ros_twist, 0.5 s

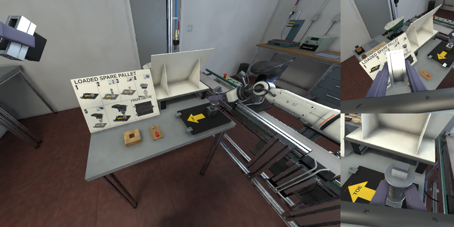R 714 -311 140, 70 41 -59, 50 -87 0, 34. L 467 296 481, 77 -28 -57, -34 -94 0, 40. Base. Head -5 41. Camera 154 -7 521, 75 -6 -66, -8 -100 0

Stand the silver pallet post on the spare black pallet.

right_twist: {linear: {x: -0.001, y: -0.001, z: -0.025}, angular: {x: 0.00, y: 0.00, z: 0.00}}
right_gripper: {position: 0.024}
left_twist: {linear: {x: 0.000, y: 0.000, z: 0.000}, angular: {x: 0.00, y: 0.00, z: 0.00}}
left_gripper: {position: 0.030}
cmd_vel: {linear: {x: 0.000, y: 0.000}, angular: {z: 0.000}}
head: {pan: 0.00, tilt: 0.00}
